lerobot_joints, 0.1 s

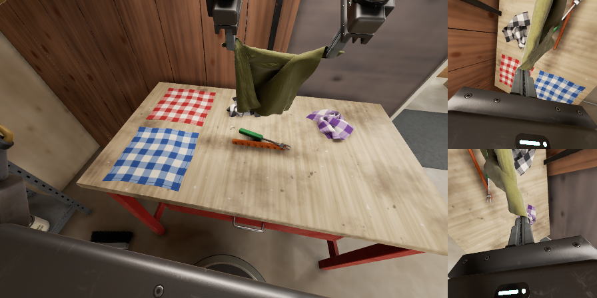R joints 140 16 -118 87 -70 25 70, 612 -162 1174, 43 0 -90, 90 1 43, 2. L joints 139 5 -116 80 -71 27 74, 614 88 1174, 43 0 -90, -90 -1 -43, 2. Torso joints 648. Base. Camera 126 14 1339, 63 12 -77, 18 -98 0
{"right_j1.pos": 140.0, "right_j2.pos": 15.7, "right_j3.pos": -117.9, "right_j4.pos": 87.2, "right_j5.pos": -70.3, "right_j6.pos": 24.5, "right_j7.pos": 69.7, "right_grip.pos": 2, "left_j1.pos": 138.6, "left_j2.pos": 5.4, "left_j3.pos": -116.3, "left_j4.pos": 80.0, "left_j5.pos": -70.7, "left_j6.pos": 26.8, "left_j7.pos": 74.0, "left_grip.pos": 2, "t1.pos": 648.3, "forward.pos": 0.0, "left.pos": 0.0, "turn_left.pos": 0.0}

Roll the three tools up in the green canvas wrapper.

{"right_j1.pos": 141.9, "right_j2.pos": 16.9, "right_j3.pos": -116.9, "right_j4.pos": 92.6, "right_j5.pos": -71.3, "right_j6.pos": 27.5, "right_j7.pos": 73.1, "right_grip.pos": 0, "left_j1.pos": 140.7, "left_j2.pos": 7.0, "left_j3.pos": -115.3, "left_j4.pos": 86.1, "left_j5.pos": -70.7, "left_j6.pos": 29.8, "left_j7.pos": 78.1, "left_grip.pos": 0, "t1.pos": 647.6, "forward.pos": -0.1, "left.pos": 0.0, "turn_left.pos": 0.0}
